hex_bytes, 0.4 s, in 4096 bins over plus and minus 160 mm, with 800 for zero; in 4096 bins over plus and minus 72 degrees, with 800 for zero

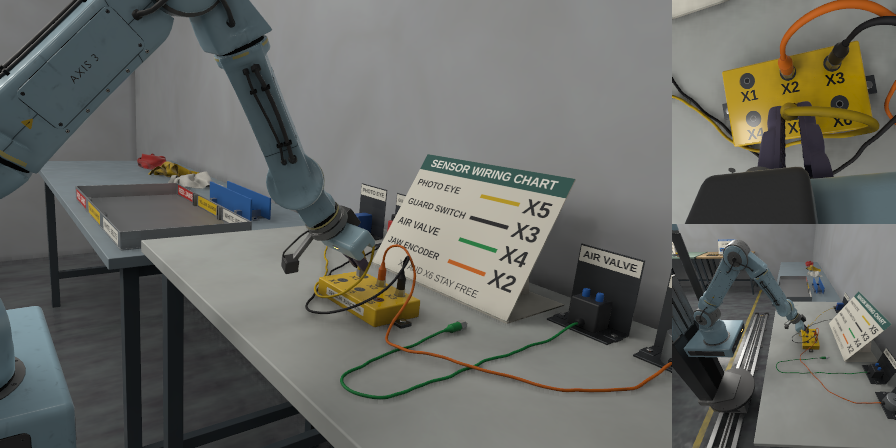R 55 267 859, 56 74 37, 56 -1 -83, 12. Base. Camera 351, 2 23 97, 100 -7 0

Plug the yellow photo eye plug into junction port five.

78080F8847F480B7F3FEB800800800
